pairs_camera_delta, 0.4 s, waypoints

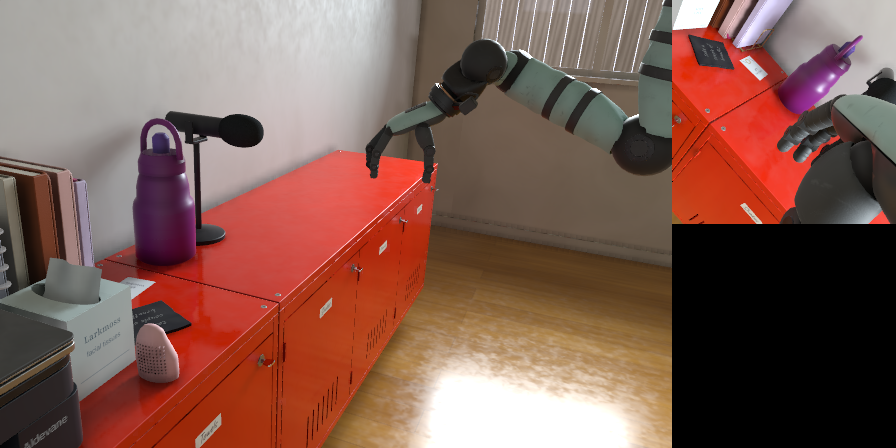R 117 -93 1047, -8 91 40, -99 -14 10, 80, tips 15 -1 124, 25 94 126, 5 95 125, -15 95 122, -38 95 107. Base. Camera 501, 5 -94 -33

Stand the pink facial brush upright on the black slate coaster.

position x=-52 y=-9 z=-57 rotation rx=+5.6 ry=-15.9 rz=-2.8 grip=-14 thumb thumb_x=+0 thumb_y=+7 thumb_z=+0 index index_x=+0 index_y=-5 index_z=+0 middle middle_x=+0 middle_y=-7 middle_z=+0 ring ring_x=+1 ring_y=-6 ring_z=+0 little little_x=+1 little_y=-3 little_z=+2
